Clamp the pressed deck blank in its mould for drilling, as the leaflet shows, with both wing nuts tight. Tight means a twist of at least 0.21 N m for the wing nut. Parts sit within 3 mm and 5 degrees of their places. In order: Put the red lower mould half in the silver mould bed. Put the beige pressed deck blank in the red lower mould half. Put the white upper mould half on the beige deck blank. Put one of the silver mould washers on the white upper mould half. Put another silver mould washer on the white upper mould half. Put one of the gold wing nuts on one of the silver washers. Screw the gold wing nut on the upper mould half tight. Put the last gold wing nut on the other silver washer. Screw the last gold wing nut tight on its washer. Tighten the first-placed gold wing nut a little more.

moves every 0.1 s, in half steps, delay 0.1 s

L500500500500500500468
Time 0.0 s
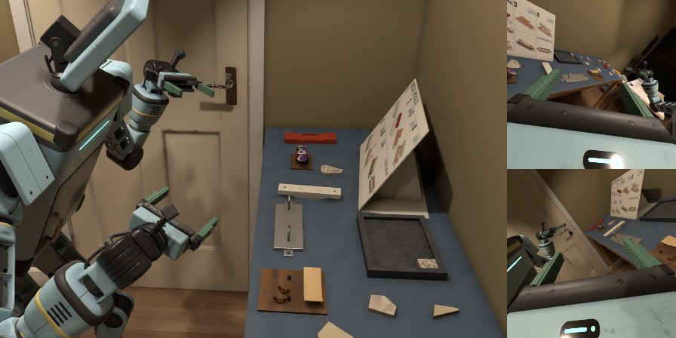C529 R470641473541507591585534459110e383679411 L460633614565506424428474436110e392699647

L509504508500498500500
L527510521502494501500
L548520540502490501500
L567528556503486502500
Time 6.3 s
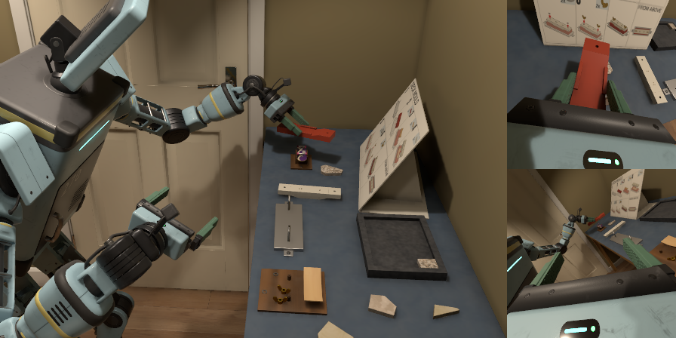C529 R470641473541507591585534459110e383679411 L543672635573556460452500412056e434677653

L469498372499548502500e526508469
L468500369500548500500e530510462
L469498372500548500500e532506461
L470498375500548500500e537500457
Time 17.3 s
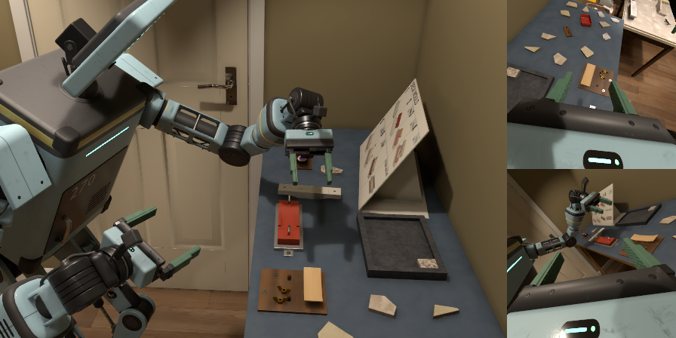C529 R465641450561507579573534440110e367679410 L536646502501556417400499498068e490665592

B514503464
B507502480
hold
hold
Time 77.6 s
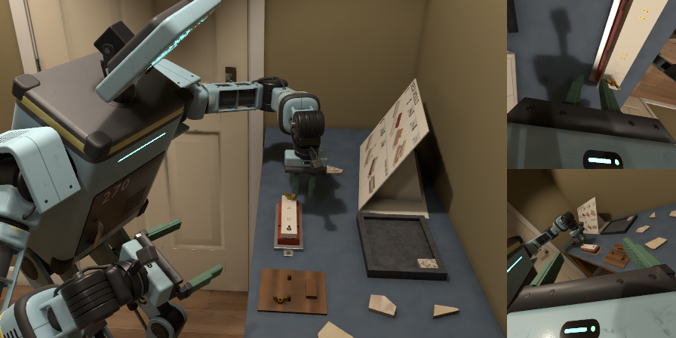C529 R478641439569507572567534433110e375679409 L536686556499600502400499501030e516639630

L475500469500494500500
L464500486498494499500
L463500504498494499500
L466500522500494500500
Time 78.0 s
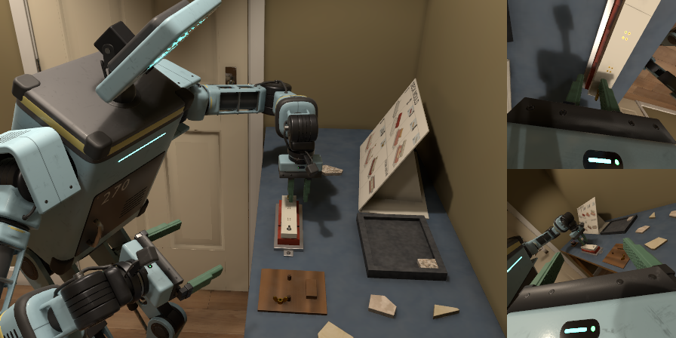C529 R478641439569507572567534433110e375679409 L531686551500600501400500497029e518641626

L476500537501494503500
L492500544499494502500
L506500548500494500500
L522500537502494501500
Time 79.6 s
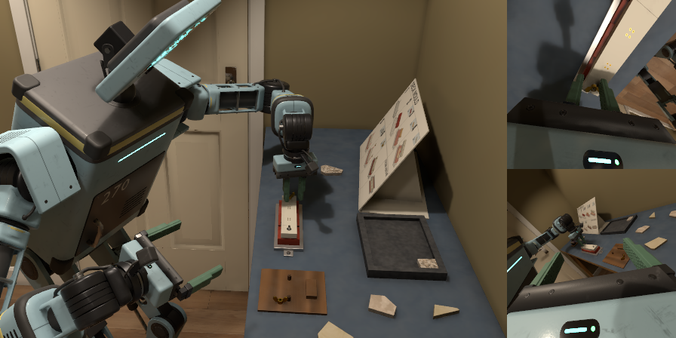C529 R478641439569507572567534433110e375679409 L528687554500600501402500480029e517641628

hold
hold
hold
L500478500
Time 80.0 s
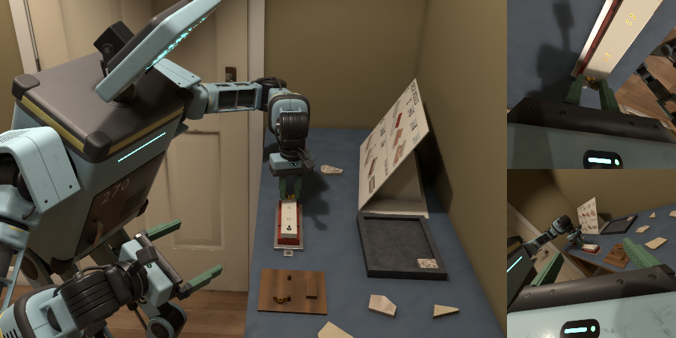C529 R478641439569507572567534433110e375679409 L527687556499600501402499479030e515640631

L502458497499498497500
L509456473494490487500
L517466445487482476500
L524482421478474466500
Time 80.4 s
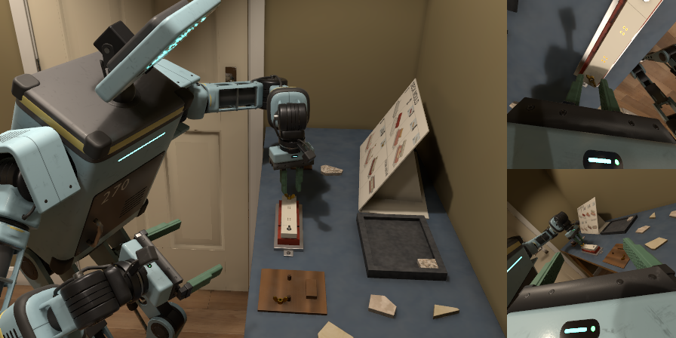C529 R477641439569507572567534433110e375679409 L528680552505600498404504474030e516638630

L526496409470468464500
L523502399464466467500e521518452
L517502394460464474500
L501500389459462487500
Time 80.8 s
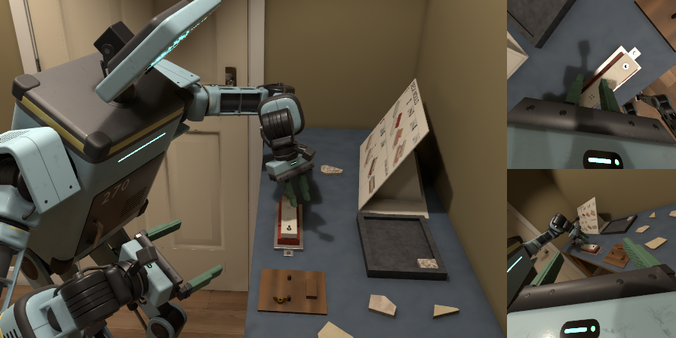C529 R478641439569507572567534433110e375679409 L533678532532593480416518449030e521641620

L485502389458458500500
L475502390462456512500
L471500388466456522500
L471500385470456527500e505530394
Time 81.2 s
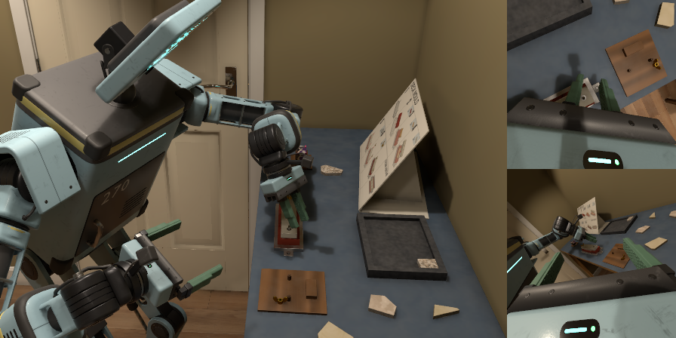C529 R478641439569507572567534433110e376679409 L529678508537586466436497423030e525649603

L470502387475456530500e498524390
L470500394487454534500e492514381
L471502404501456538500
L474506415514460539500
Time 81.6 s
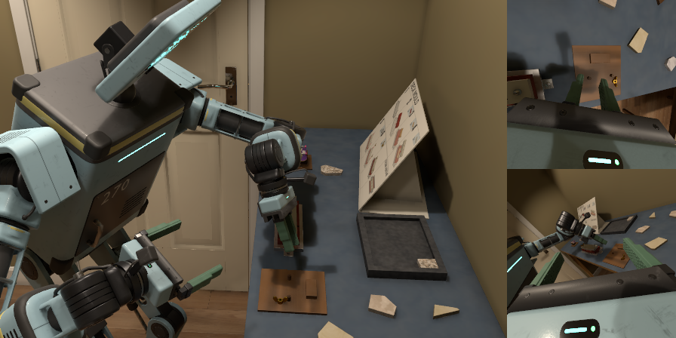C529 R478641439569507572567534433110e375679409 L523678485528590465469474409030e525654579

L476518427524464538500
L479530438531466535500e468468390
L480540448532470528500e465466402
L486534461525478520500
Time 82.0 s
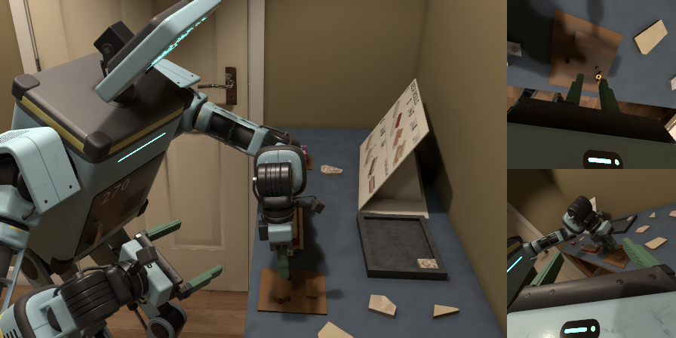C529 R478641439569507572567534433110e375679409 L518683469508599489500489401030e519651553

L489528475518484513500
L497514489510492506500
hold
hold
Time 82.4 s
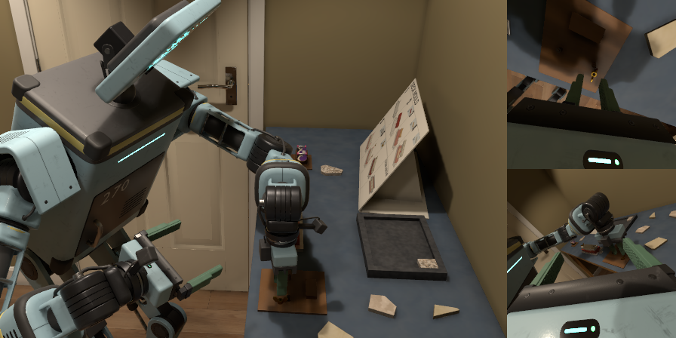C529 R478641439569507572567534433110e376679409 L516688465500600502510502401030e512648540

L500500500
L500502500498500499489
L500514496
L501526491497500501500
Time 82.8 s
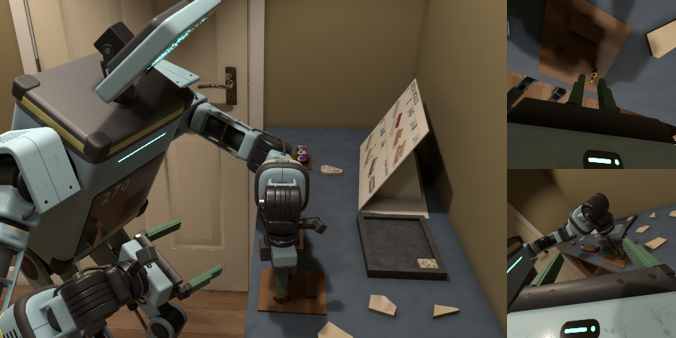C529 R477641439569507572567534433110e375679409 L516689465500600501510501401019e512648540

L500534493
L499534497498500499500
L500528500
L502518501
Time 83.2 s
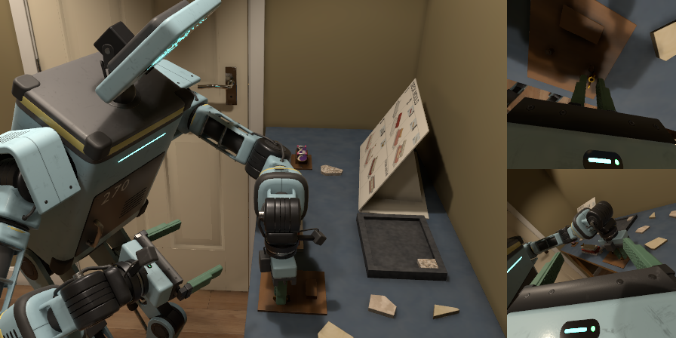C529 R478641439569507572567534433110e375679409 L516696463500600500510500401019e511651540

L500510500
L500504500
hold
hold
L500500500500500500491
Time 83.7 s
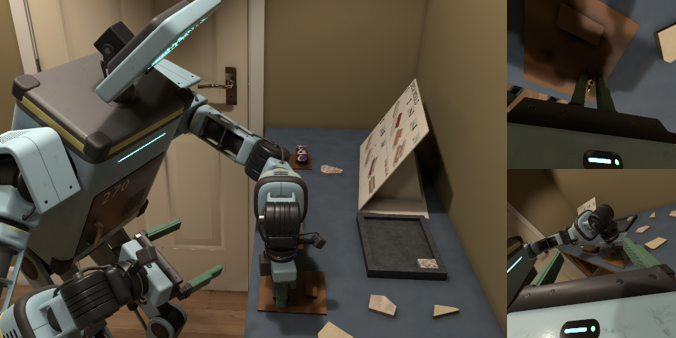C529 R478641439569507572567534433110e376679409 L516697463500600499510499401019e511652540

hold
hold
hold
L500494500
L500484500
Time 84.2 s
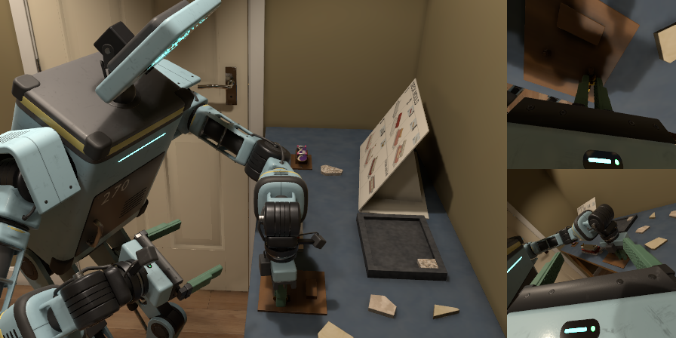C529 R478641439569507572567534433110e376679409 L516697463500600499510499401011e511652540

L500472500
L500464500
L500462500
L500468500
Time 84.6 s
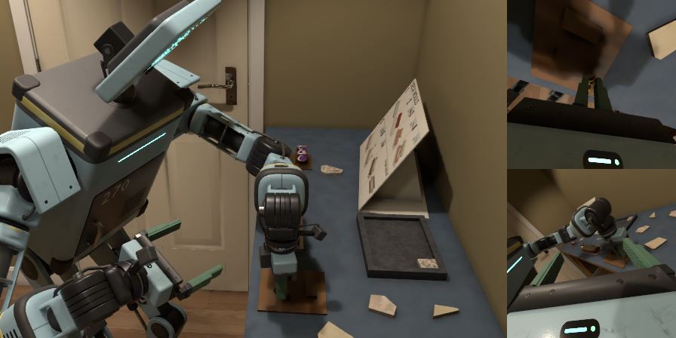C529 R478641439569507572567534433110e376679409 L516691463501600499510499401011e512649540

L500478500
hold
hold
hold
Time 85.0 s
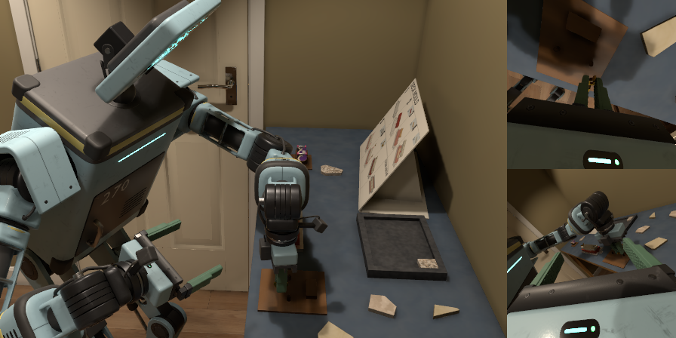C529 R478641439569507572567534433110e376679409 L516687464500600499510499401011e512647540

L501488517500502500500e513490517
L504476537e529478538
L509464563500504500500e546460564
L510462585e552452585
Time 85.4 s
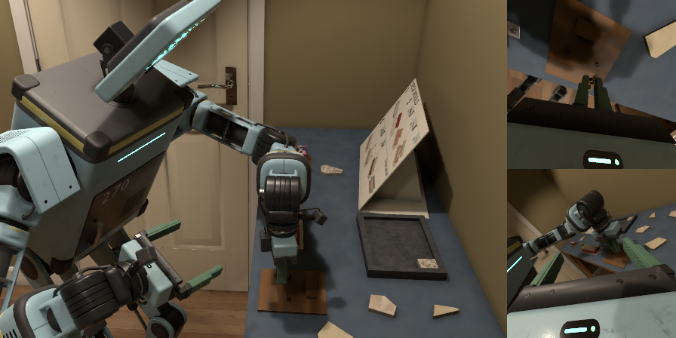C529 R477641439569507572567534433110e375679409 L516684469501600499509499400011e515645544

L510468604501506503500e549466601
L510482616501508503500e542470613
L512494621502508504500e533480617
L512502621502506504500
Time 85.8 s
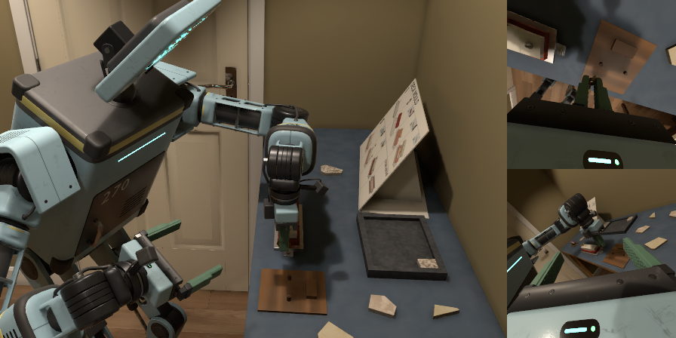C529 R478641439569507572567534433110e375679409 L519678492501600499504499400011e525637564

L508510612502506504500
L509510598502506501500
L507508574502504501500
L505504550
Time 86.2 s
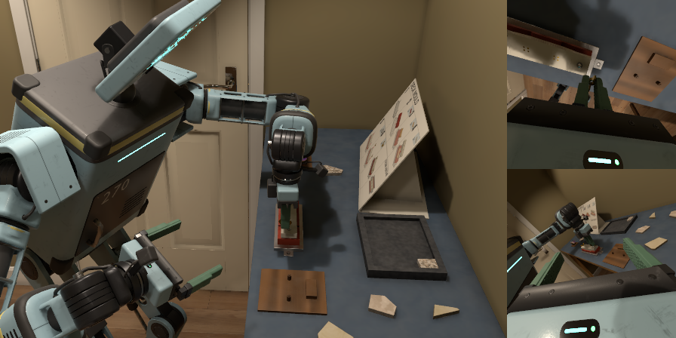C529 R478641439569507572567534433110e375679409 L521680514500600500500500400011e528637588

L502502524502502501500
hold
hold
L509504501
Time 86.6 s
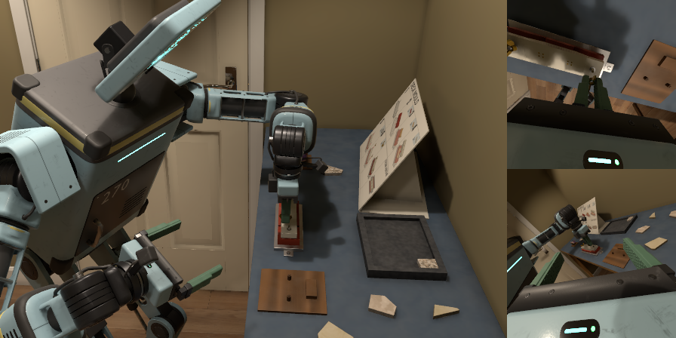C529 R478641439569507572567534433110e375679409 L521681519499600501499501400011e528638595

L515508502499500502500
L517508503
L515508502499500502500
L507508500
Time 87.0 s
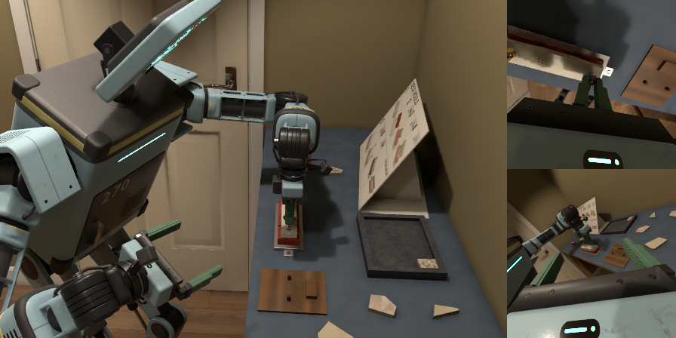C529 R478641439569507572567534433110e375679409 L524682519498600500499500400011e528638595

L498510499
L494510499
L496510500
L498510499
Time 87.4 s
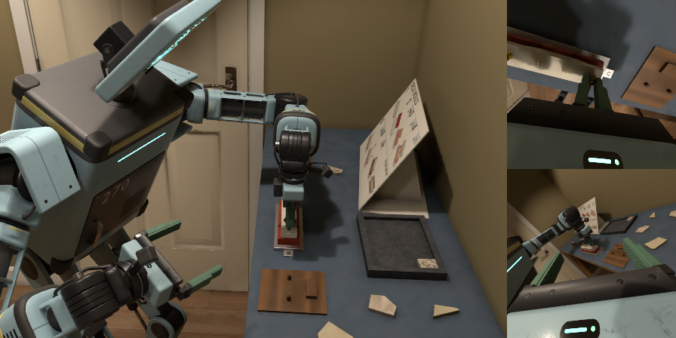C529 R478641439569507572567534433110e375679409 L524684519498600500499500400011e528639596

L500510500
L500508500
L500506500500506500500
L500504500500538500500
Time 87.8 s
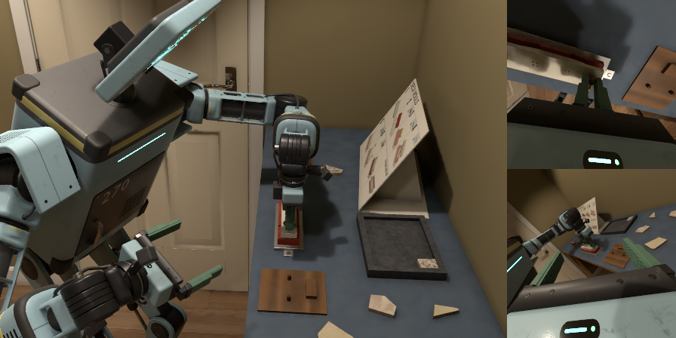C529 R478641439569507572567534433110e375679409 L524686519498600500498500400011e528640596

L500502500497574501500
L500502500497592501500
L500502500497594501500e501492503
L500502500499594502500
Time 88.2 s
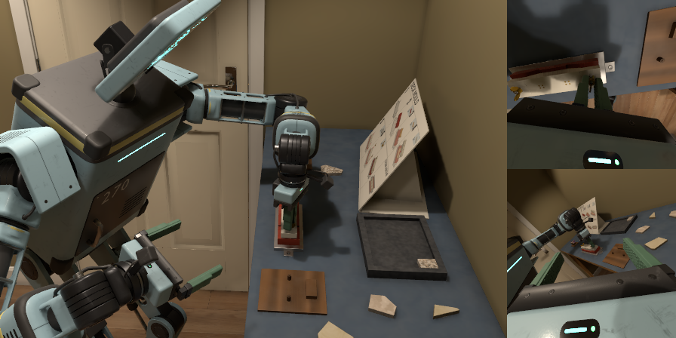C529 R478641439569507572567534433110e375679409 L524686519498600500455499411012e528640596

L500500500497594501500
L500500500497594501500
L500500500497594501500
L500500500497594501500
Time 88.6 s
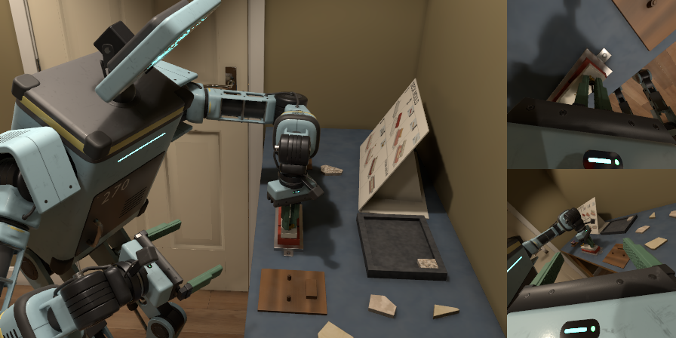C529 R478641439569507572567534433110e375679409 L524686519498600500405498468011e528639596

L500500500497594501500
L500500500497592501500
L500500500497586501500e501492503
L500500500499556502500
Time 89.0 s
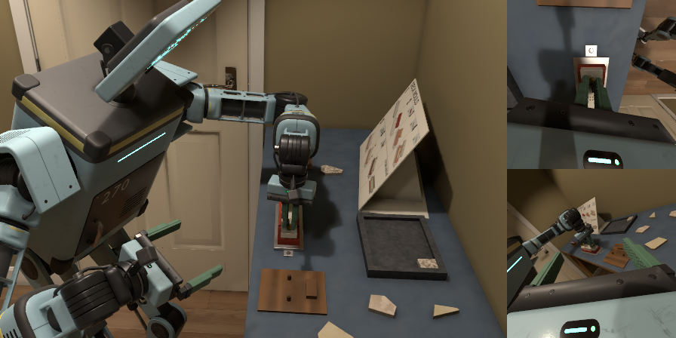C529 R478641439569507572567534433110e375679409 L524686519498600500407498536011e528639596

hold
hold
hold
L500500500500500500519
hold
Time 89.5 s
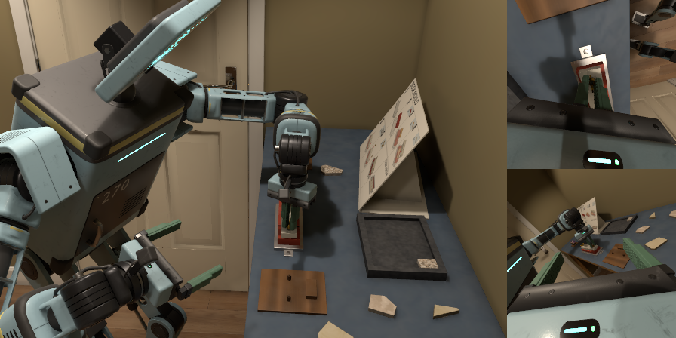C529 R478641439569507572567534433110e375679409 L524686519498600500414498551011e528638596

hold
hold
L508500507500496500500
L523498520500492500500
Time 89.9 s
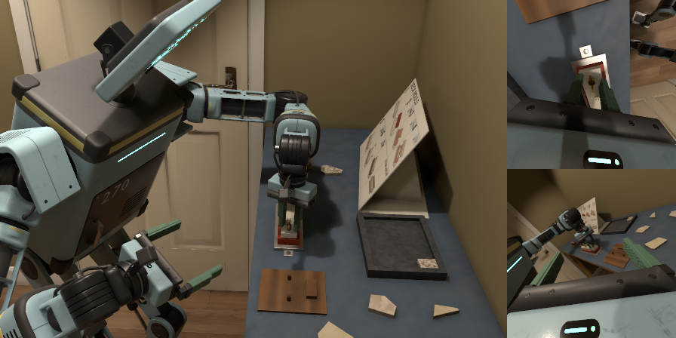C529 R478641439569507572567534433110e375679409 L524686519498600500414498551030e528638596

L533498522500488500500
L538498511500486500500
L533500492500484500500
L526500476501484498500
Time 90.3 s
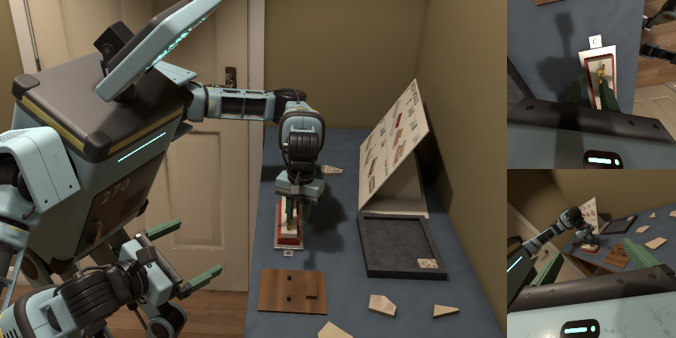C529 R477641439569507572567534433110e375679409 L530686522497600500410498544030e527638599

L514500464501486498500
L498500460500486500500
L484500465500486500500
L471500471501486498500
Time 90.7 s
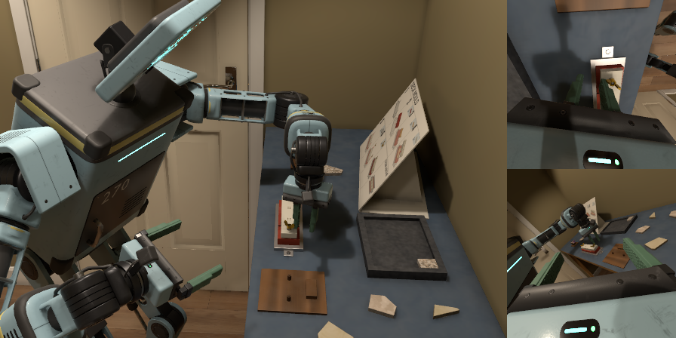C529 R478641439569507572567534433110e375679409 L533686517497600500406497535030e528638593

L466500487501486498500
L466500506500486500500
L471500522499486502500
L479500536499486502500
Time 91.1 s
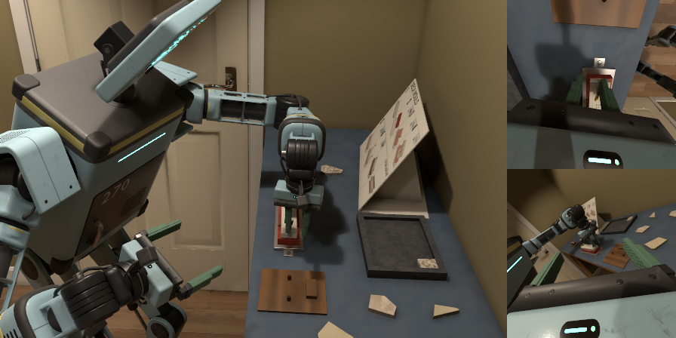C529 R478641439569507572567534433110e375679409 L527686513498600500403498524030e528638590

L492500544500486500500
L509500547502484501500
L523500539502484501500
L532500524500486500500
